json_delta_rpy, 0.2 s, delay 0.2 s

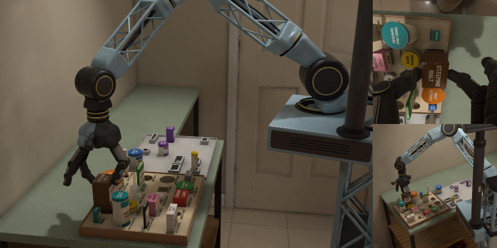R 576 504 129, 0 0 -100, 97 24 0, 44, tips 0 -35 176, 30 96 176, 0 33 178, -30 106 171. Camera -118 1474 717, 38 -86 -34, -91 -40 -1

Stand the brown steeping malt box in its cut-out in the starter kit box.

{"arm": {"position": {"x": 0.2, "y": 0.2, "z": -1.8}, "grip": 0.20}}
